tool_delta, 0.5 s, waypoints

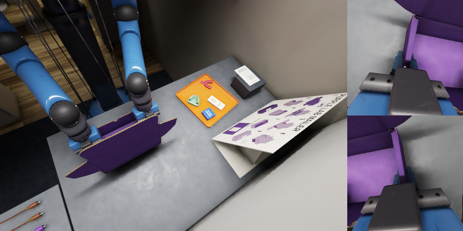R -243 656 154, 21 92 -34, -84 0 -53, 13. L -44 656 275, 21 91 -36, -85 -1 -52, 17. Base. Camera 678, 7 88 46, 100 -8 0

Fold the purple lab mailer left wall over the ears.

R501501499500500500515 L502500498500501500511 B500500500
